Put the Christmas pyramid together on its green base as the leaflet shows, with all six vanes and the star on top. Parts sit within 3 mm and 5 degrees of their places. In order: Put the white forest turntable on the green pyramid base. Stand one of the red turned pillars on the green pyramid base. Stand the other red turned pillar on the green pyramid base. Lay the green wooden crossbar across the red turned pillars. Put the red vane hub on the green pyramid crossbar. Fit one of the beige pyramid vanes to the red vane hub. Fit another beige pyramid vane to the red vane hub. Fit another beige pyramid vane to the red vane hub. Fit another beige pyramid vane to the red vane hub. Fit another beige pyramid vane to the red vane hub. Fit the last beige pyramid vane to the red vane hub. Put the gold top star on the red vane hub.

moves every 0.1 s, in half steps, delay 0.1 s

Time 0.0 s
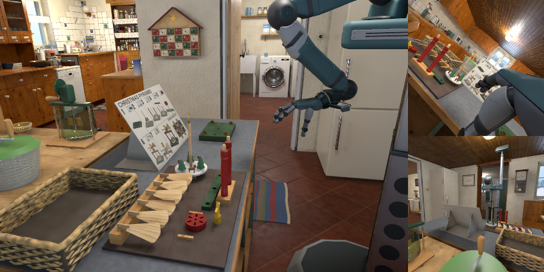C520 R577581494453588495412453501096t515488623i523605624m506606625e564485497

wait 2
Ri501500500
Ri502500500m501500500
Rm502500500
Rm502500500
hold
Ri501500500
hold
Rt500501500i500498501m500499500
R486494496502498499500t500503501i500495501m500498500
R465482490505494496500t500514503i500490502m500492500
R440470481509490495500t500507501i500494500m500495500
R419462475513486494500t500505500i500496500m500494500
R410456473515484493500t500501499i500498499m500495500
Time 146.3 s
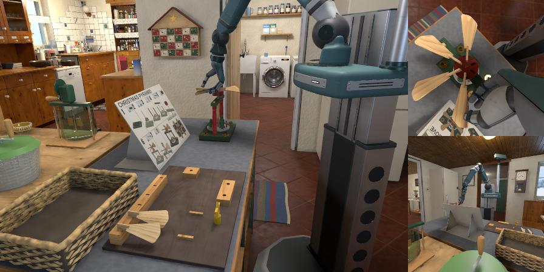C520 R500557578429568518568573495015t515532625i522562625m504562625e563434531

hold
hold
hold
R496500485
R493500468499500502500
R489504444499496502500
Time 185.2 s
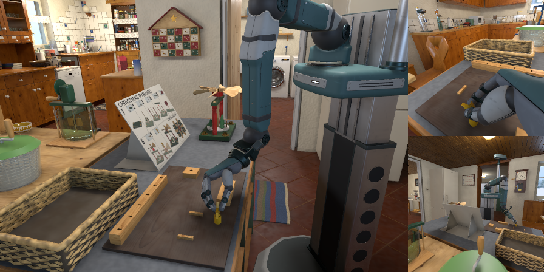C520 R505606406495572431400500506003t515537625i521556626m504554626e541482447

Rt500509497i500496497m500497498
Rt501515495i500494497m500496498
Ri500494497m500496498
R500498500i499492497m500495497
R500494500
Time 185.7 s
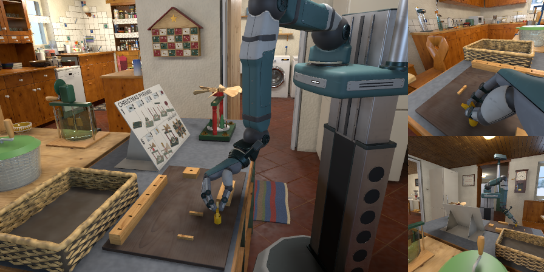C520 R505606407495572431400500506001t515538624i522555625m504554626e541482447

R500488500
R500482500
R502476501
R502474501
R500476500
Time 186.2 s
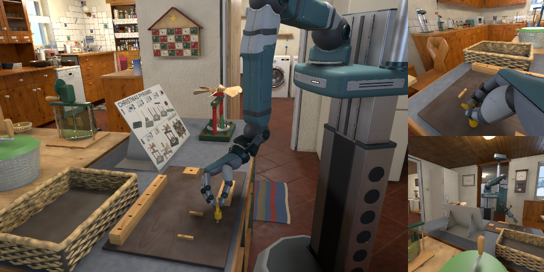C520 R505602407495572431400500506001t515538624i521555625m504554625e541479447

R498482499
R500490500
hold
hold
hold
R502486523500504500500
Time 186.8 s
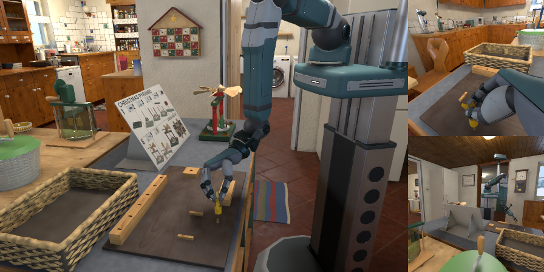C520 R505599407495572431400500507001t515538624i521555625m504554625e542475448

R504472551500508500500
R507458579500514500500
R506452594500516500500
R505448600500518500500
R507448601500520500500
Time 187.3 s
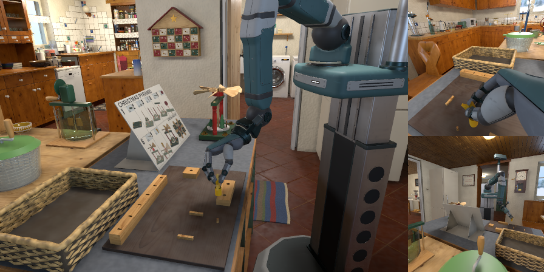C520 R506591421490572431401500515001t515538624i521555625m504554625e541467455

R506446603500522500500
R506448603500522500500
R506448603500524500500
R503448601500524500500
R481448595500526500500
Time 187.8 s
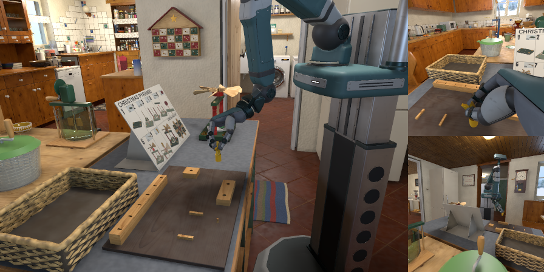C520 R508577447477572434406500533001t515538624i521555625m504554625e540453471

R460448589500526500500
R449450589500526500500
R450450591500526500500
R456452596502526501500
R463452600502526501500
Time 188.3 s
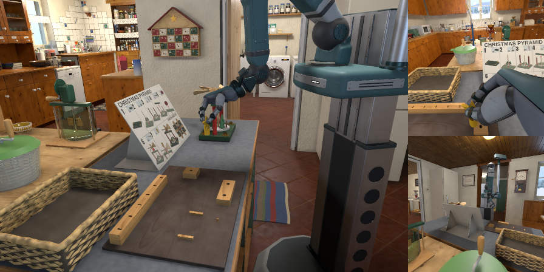C520 R498564470463572441416500554001t515538624i521555625m504554625e546440489

R469454603500526500500
R474454605500526500500
R482454607500526500500
R489456610502526501500
R497460612502528501500
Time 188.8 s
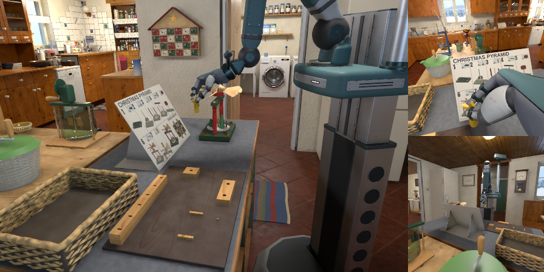C520 R491552496450572451430500572001t515538624i521555625m504554625e557430502

R504464613500528500500
R512468614500528500500
R518474615502528501500
R525480614502528501500
R532486613502528501500m500496499
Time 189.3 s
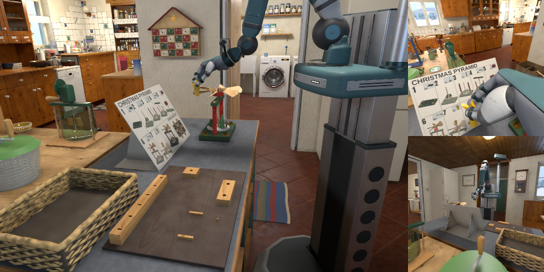C520 R492543524440572465450500586001t515538624i521555625m504554625e568424511

R540492612502528501500
R545496610503528499500
R550500608503528499500
R556500606502528501500
R562502603502530501500
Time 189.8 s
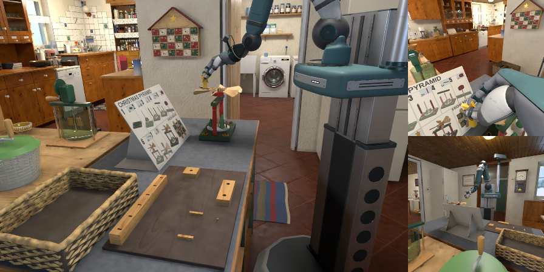C520 R501540552433572481472499596001t515538624i521555625m504554626e574423518

R563502601502528501500
R552502605503526499500
R537502608503524499500
R522510602502520501500
R513520588502516501500
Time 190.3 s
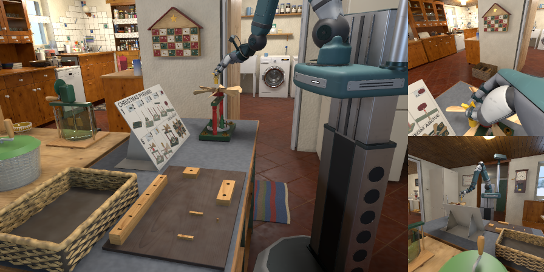C520 R514540578430571498495498600001t515538624i521555625m504554626e578424527

R507526554
R505528522
R505520504
R502512501
R502506501500500500500
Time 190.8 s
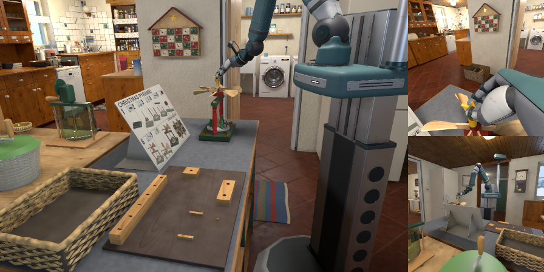C520 R515546590430571504503497600001t515538624i521555625m504554626e574430535

hold
hold
hold
R500502500501498498500m501495498
R501504503503496495500
R501506503503496493500
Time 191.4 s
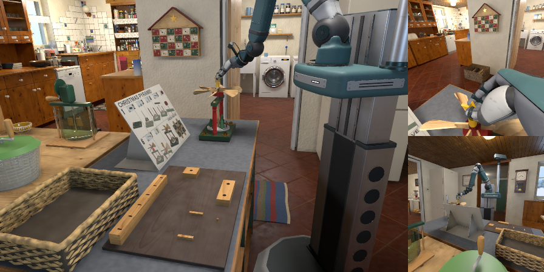C520 R515547591430572504502497600001t515538624i521555625m504554626e574430536

hold
R500506500
R500508500
R500512500
R500512500
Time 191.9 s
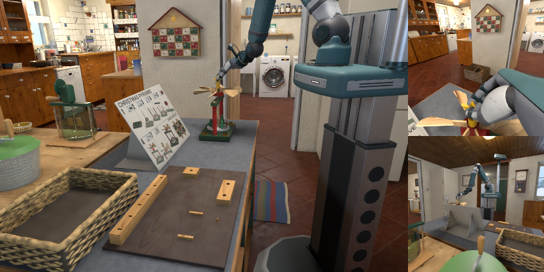C520 R516549591432574504500495600001t515538624i521555625m505554626e573431537

R500512500
R500512500
R500512500
R500512500
hold
